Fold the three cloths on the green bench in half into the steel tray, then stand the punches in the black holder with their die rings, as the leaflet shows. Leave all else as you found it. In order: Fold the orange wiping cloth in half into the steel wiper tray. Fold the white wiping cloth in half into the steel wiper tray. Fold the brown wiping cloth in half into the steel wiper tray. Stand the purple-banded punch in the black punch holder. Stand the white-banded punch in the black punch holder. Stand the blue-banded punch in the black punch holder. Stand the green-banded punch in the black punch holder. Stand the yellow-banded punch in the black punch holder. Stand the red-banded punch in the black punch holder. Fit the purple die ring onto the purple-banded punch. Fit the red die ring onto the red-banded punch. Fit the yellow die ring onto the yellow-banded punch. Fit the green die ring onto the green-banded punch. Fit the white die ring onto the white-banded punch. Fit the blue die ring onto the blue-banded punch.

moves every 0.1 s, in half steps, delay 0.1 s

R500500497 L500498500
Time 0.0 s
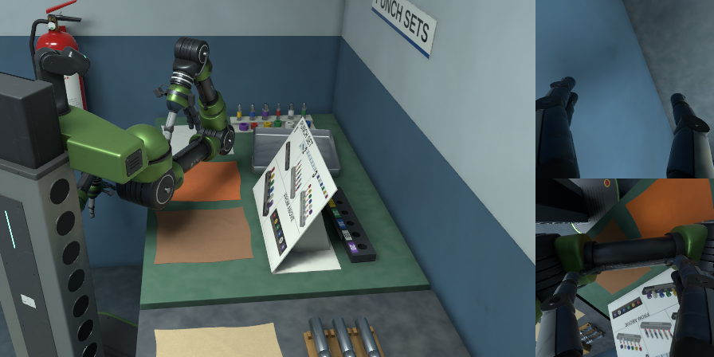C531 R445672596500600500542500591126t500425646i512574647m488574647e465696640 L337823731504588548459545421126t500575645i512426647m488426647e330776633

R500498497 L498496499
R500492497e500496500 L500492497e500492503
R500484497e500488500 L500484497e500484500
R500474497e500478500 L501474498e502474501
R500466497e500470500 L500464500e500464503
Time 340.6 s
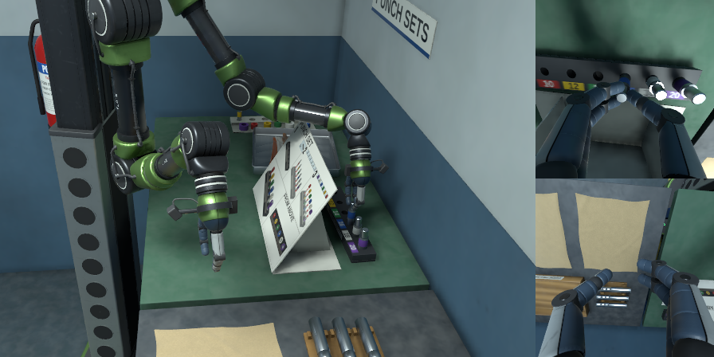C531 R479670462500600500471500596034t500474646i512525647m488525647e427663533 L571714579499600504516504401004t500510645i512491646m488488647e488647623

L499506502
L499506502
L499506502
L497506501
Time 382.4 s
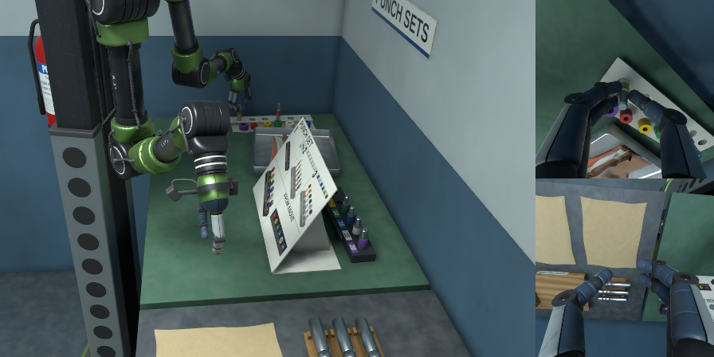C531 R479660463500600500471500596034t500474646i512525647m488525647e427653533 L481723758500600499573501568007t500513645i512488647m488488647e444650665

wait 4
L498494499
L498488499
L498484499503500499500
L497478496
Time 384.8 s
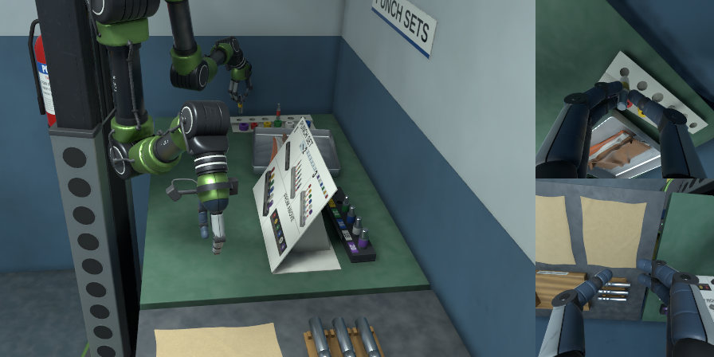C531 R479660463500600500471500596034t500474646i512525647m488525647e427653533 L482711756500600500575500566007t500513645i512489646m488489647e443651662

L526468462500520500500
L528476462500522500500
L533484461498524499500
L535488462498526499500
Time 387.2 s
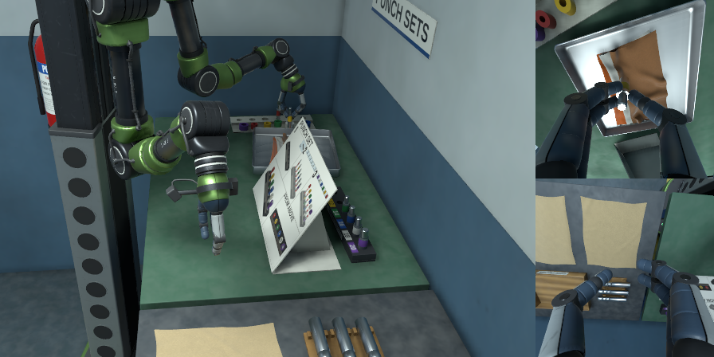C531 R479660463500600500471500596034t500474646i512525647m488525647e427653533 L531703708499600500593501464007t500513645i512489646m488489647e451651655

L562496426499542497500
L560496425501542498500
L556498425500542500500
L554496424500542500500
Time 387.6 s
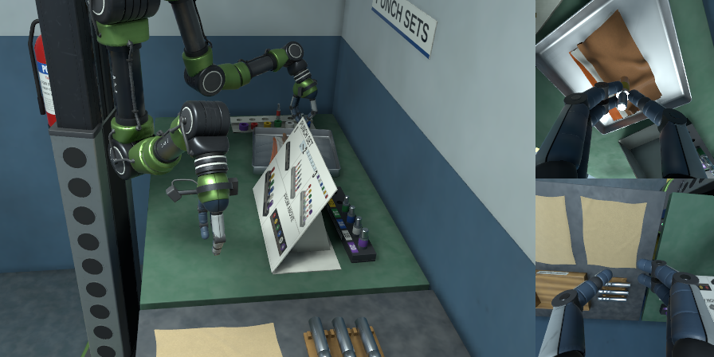C531 R479660463500600500471500596034t500474646i512525647m488525647e427653533 L541703696500600501582500443007t500513645i512489646m488489647e455651655

L552498423498540499500
L548498421498540499500
L548498419498540499500
L546500418498542499500
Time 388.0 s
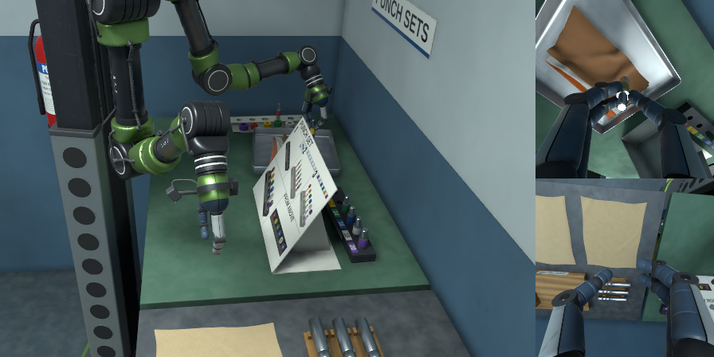C531 R479660463500600500471500596034t500474646i512525647m488525647e427653533 L550703683500600500567500426007t500513645i512489646m488489647e461649655

L544500417498540499500
L540502415500540500500
L537502413500540500500
L534502414500540500500
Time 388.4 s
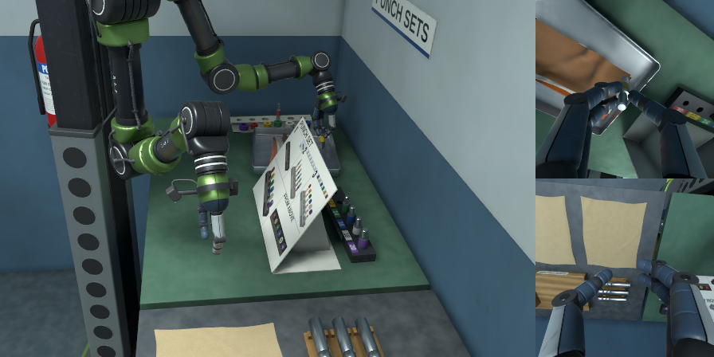C531 R479660463500600500471500596034t500474646i512525647m488525647e427653533 L557703670500600500548501412007t500513645i512489646m488489647e467648654

L531502415498538499500
L530504414498538499500
L525504414498536499500
L522504415498536499500
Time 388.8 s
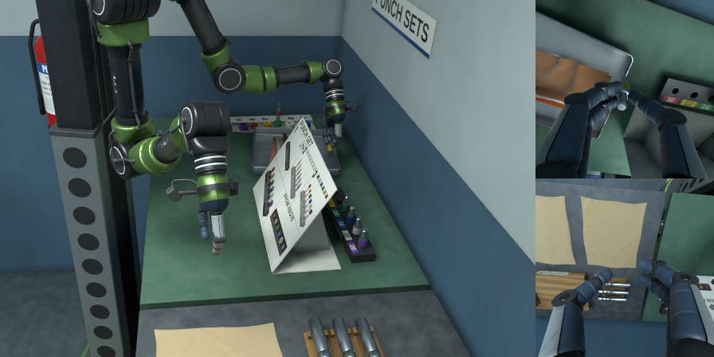C531 R479660463500600500471500596034t500474646i512525647m488525647e427653533 L563704656500600500528500404007t500513645i512489646m488489647e473646651

L515504416498534499500
L513504417500532500500
L507506414500530500500
L504506412500528500500
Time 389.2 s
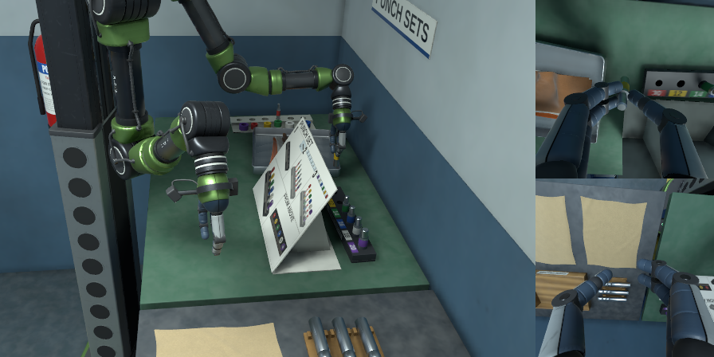C531 R479660463500600500471500596034t500474646i512525647m488525647e427653533 L566705642500600500509500400007t500513645i512489646m488489647e478644648

L501508413498528499500
L500508415498526499500
L497510418498526499500
L496512419500524500500
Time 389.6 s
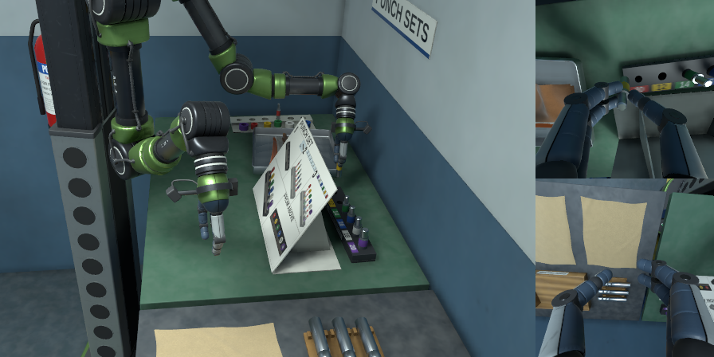C531 R479660463500600500471500596034t500474646i512525647m488525647e427653533 L566707628500600500494500400007t500513645i512489646m488489647e481643644

L495512426500524500500
L497512431500522500500
L497516438498520499500
L497520445498516499500
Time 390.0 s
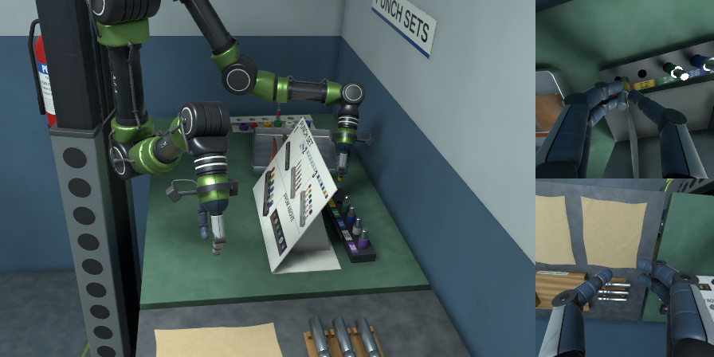C531 R479660463500600500471500596034t500474646i512525647m488525647e427653533 L566710616500600500481500402007t500513645i512489646m488489647e483641639

L496524451498514499500
L496524458500512500500
L496518471500508500500
hold
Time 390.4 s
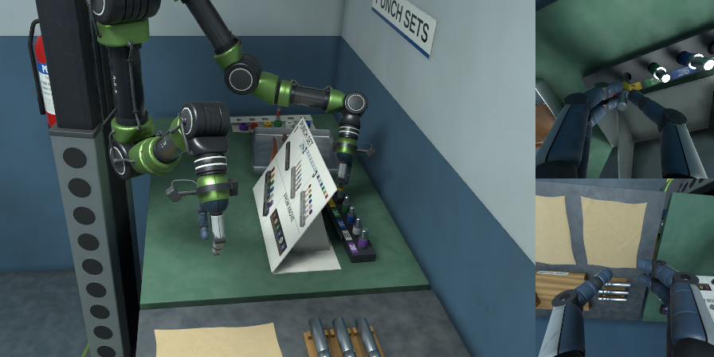C531 R479660463500600500471500596034t500474646i512525647m488525647e427653533 L566714608500600500473500404007t500513645i512489646m488489647e486639636

hold
hold
L497498501
hold
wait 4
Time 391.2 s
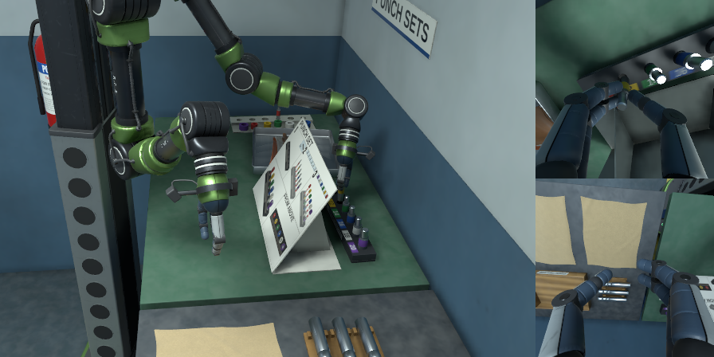C531 R479660463500600500471500596034t500474646i512525647m488525647e427653533 L566715607500600500472500404007t500513645i512489646m488489647e487639635

L498500504
L498502504503502499500
L498504504
L499504502504500500500
L499504502
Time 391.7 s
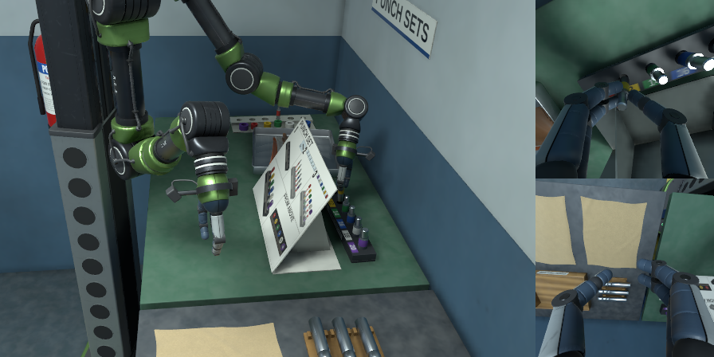C531 R479660463500600500471500596034t500474646i512525647m488525647e427653533 L566715607500600501471501404007t500513645i512489646m488489647e487639635

L499504502504500502500t500487495i500511495m500514494
L497504501504500502500
L497504501
L497502501503500499500
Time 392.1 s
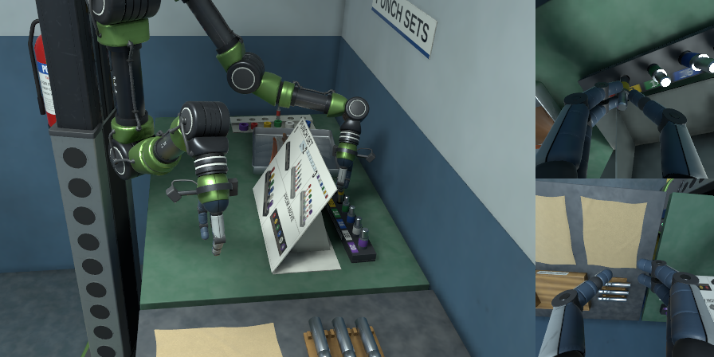C531 R479660463500600500471500596034t500474646i512525647m488525647e427653533 L566716607499600503471503404007t500513645i512489646m488489647e488638634

hold
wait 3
L498498499
L498500499
L498504499
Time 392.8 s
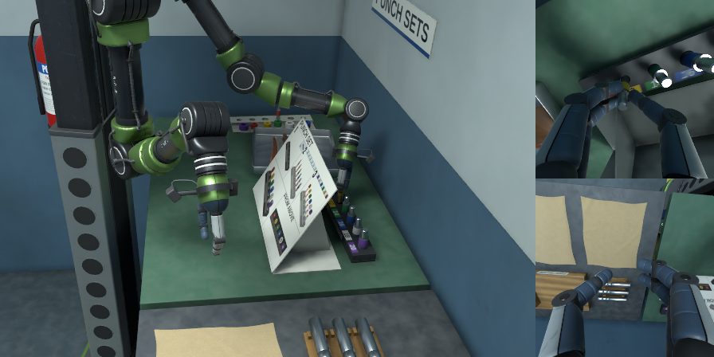C531 R479660463500600500471500596034t500474646i512525647m488525647e427653533 L566717607500600504471504404007t500513645i512489646m488489647e488638634

L497506501
L497506501
L497506501
L499506502
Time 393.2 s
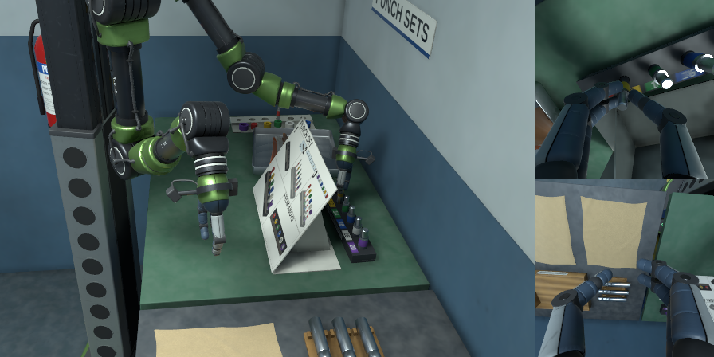C531 R479660463500600500471500596034t500474646i512525647m488525647e427653533 L566718607499600504471504404007t500513645i512489646m488489647e489638634

L497506501
L497506501
L497506501
L499506502
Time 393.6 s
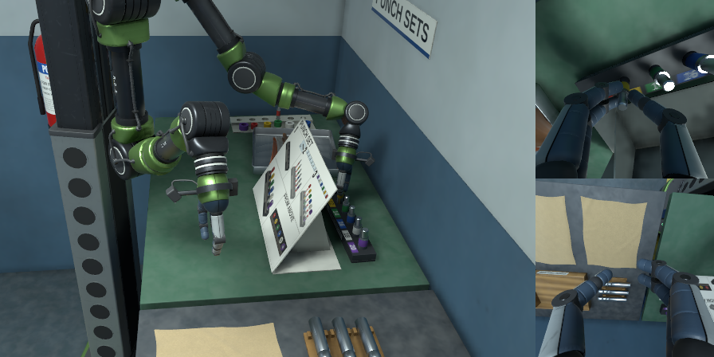C531 R479660463500600500471500596034t500474646i512525647m488525647e427653533 L566719607500600504471504404007t500513645i512489646m488489647e489637634

L499506502
L499506502
L497506501
L497506501
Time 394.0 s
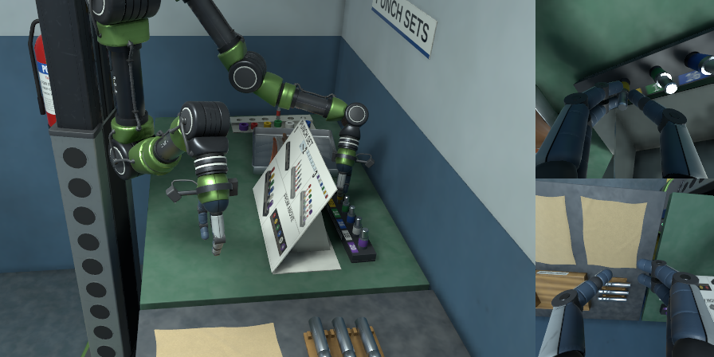C531 R479660463500600500471500596034t500474646i512525647m488525647e427653533 L566721607500600504471504404007t500513645i512489646m488489647e490637634

L497506501
L497506501
L497508501
L497508501
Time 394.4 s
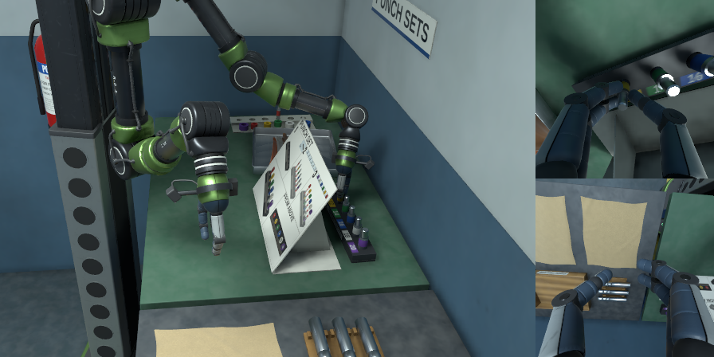C531 R479660463500600500471500596034t500474646i512525647m488525647e427653533 L566722607500600504471504404007t500513645i512489646m488489647e490637634

L497508501
L497498501
hold
hold
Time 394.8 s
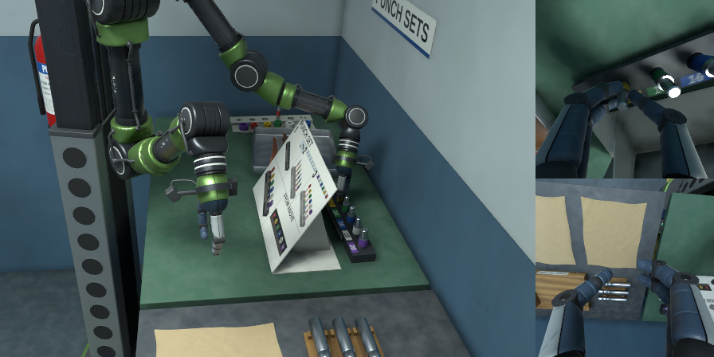C531 R479660463500600500471500596034t500474646i512525647m488525647e427653533 L566722607500600504471504404006t500513645i512489646m488489647e491636634

L497498501
hold
hold
Lt500493497i500506498m500508497
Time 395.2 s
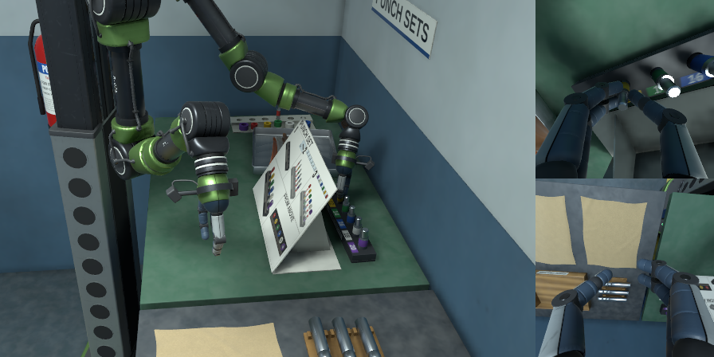C531 R479660463500600500471500596034t500474646i512525647m488525647e427653533 L566722607500600504471504404006t500513645i512489646m488489647e490636634

Lt500499500i500501500m500501500
Lt500501500i500499500m500499500
Lt500502500i500497500m500497500
Lt500503500i500496500m500497500
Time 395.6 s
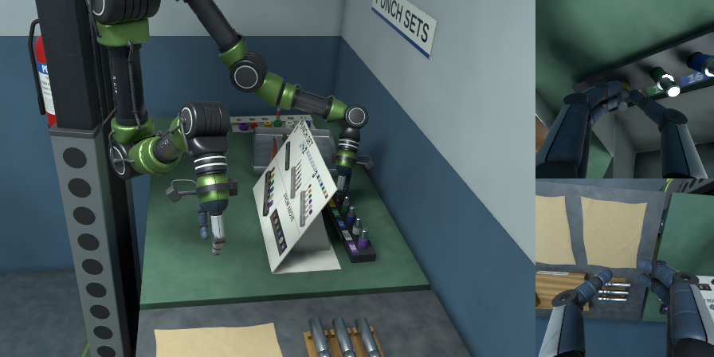C531 R479660463500600500471500596034t500474646i512525647m488525647e427653533 L566722607500600504471504404010t500515646i512488646m488488647e490636634

Lt500507500i500493500m500491500
Lt500511500i500488500m500487499
Li500491500m500490499
Lt500505500
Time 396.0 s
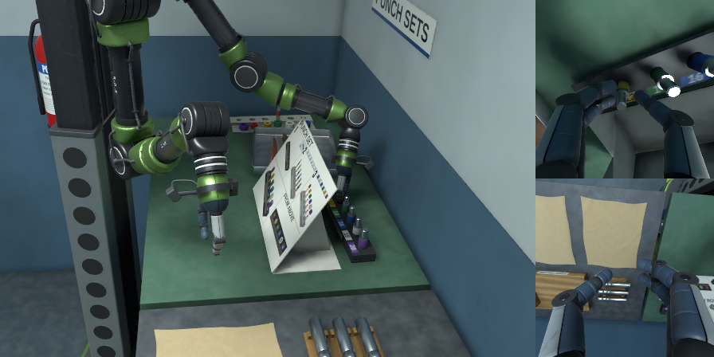C531 R479660463500600500471500596034t500474646i512525647m488525647e427653533 L566722607500600504471504404028t500523646i512478646m488478647e490636634

hold
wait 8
L497492501
L497486501
L497480501
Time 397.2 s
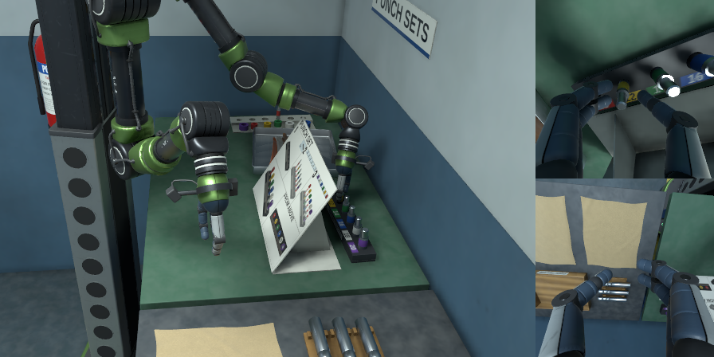C531 R479660463500600500471500596034t500474646i512525647m488525647e427653533 L566722607500600504471504404034t500526646i512475646m488474646e490637634

L497476501
L497470501
L497468501
L497466501
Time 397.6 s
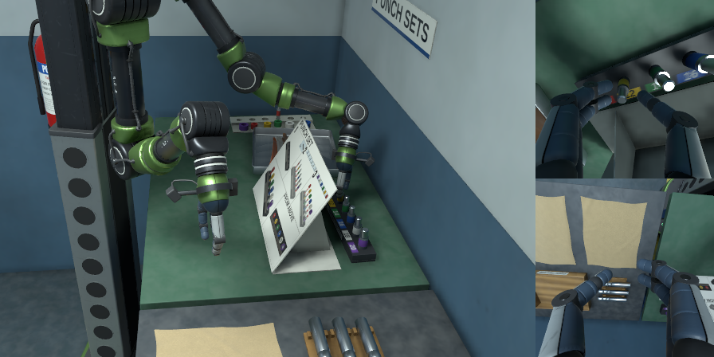C531 R479660463500600500471500596034t500474646i512525647m488525647e427653533 L566719607500600504472504404034t500526646i512475646m488474646e489638634

L499466502
L499468502
L499470502
L497474501
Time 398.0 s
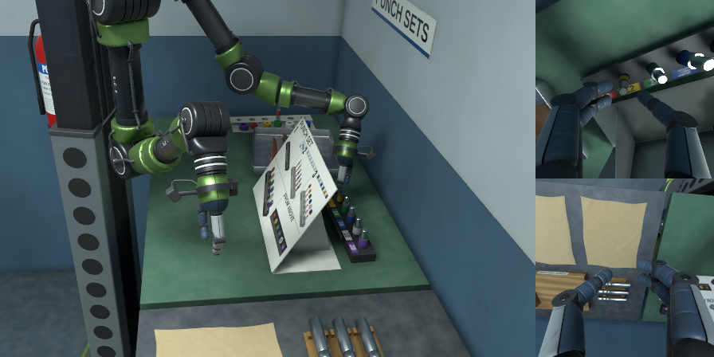C531 R479660463500600500471500596034t500474646i512525647m488525647e427653533 L566713607500600504471504404034t500526646i512475646m488474646e487639634

L497476501
hold
hold
hold
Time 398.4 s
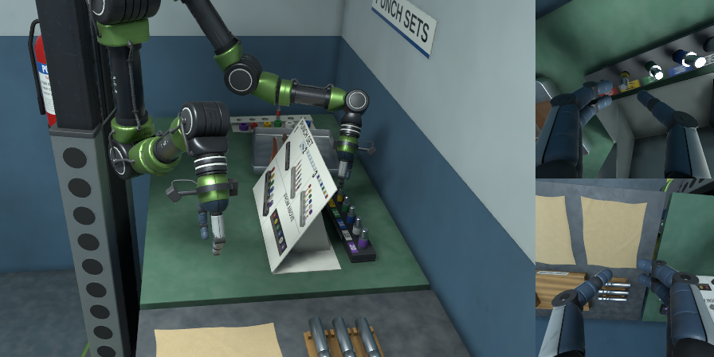C531 R479660463500600500471500596034t500474646i512525647m488525647e427653533 L566710607500600504471504404034t500526646i512475646m488474646e486639634

hold
L497494514498494499500
L497492528497488501500
L495490540497484501500
L495488547496480500500
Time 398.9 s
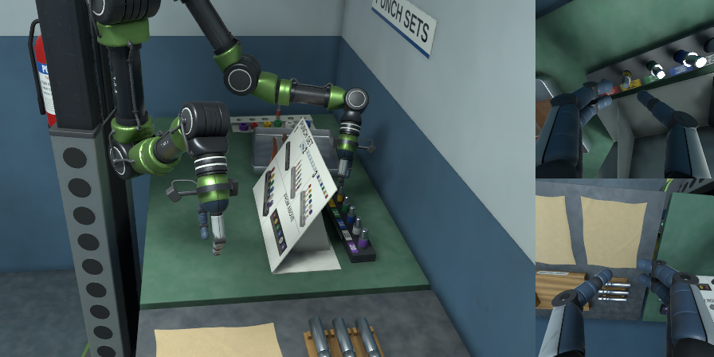C531 R479660462500600500471500596034t500474646i512525647m488525647e427653533 L566709609500600504474503404034t500526646i512475646m488474646e485640635

L495488551496478498500
L495488551496476498500
L495490554496476498500
L497490555496474498500
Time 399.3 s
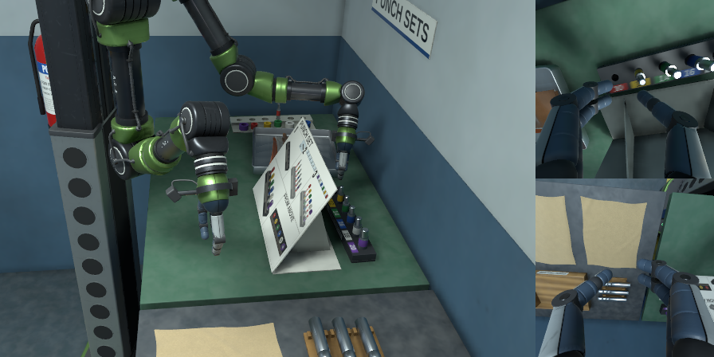C531 R479660463500600500471500596034t500474646i512525647m488525647e427653533 L565707616500600501485501401034t500526646i512475646m488474646e482642639

L498490557498472499500
L498490557498470499500
L500490558500470500500
L499492560500468500500
